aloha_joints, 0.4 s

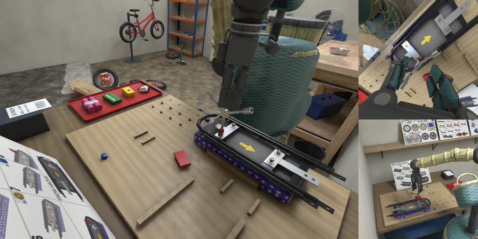R joints 156 -2 49 93 -18 -71 107, 593 184 199, 1 -1 -100, 81 59 0, 53. Torso joints 404. Camera 978 428 415, -55 -62 -56, -77 64 5
[2.730, -0.035, 0.849, 1.620, -0.312, -1.231, 1.863, 0.48, 0.404]

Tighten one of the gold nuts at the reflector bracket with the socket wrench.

[2.587, 0.072, 1.043, 1.606, -0.532, -1.331, 1.162, 0.48, 0.404]
